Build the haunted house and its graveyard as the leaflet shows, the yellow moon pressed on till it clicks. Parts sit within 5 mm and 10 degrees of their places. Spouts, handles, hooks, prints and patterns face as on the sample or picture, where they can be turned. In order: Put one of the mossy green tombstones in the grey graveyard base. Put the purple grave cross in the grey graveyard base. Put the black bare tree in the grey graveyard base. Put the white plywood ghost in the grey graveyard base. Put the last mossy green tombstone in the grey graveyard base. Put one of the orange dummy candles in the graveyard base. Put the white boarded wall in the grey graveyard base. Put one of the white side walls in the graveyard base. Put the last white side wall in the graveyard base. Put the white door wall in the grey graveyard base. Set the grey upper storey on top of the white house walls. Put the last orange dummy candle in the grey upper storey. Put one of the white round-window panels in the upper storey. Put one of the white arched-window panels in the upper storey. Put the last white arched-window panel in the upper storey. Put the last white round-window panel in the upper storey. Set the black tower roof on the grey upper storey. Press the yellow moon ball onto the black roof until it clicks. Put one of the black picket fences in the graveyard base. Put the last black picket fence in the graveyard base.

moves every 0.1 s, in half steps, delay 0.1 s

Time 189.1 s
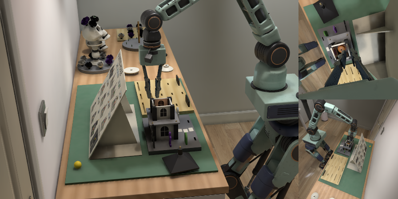C525 R500673633500600499400499491018e579571656

B500524500
B500528500
B499531500
B499533500
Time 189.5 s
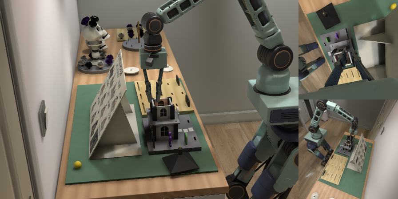C525 R501673623500600499400500491018e580571645

B500535500
B500536500
B500536500
B499535500
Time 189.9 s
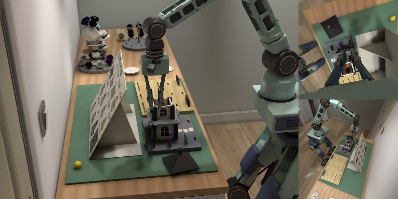C525 R502673608500600499400500491018e581571629

B499534500
B500530500
B500526500
B500523500
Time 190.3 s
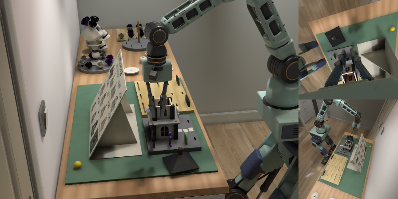C525 R503673594500600500400499491018e582571616

B500518500
B500513500
B500506500
hold
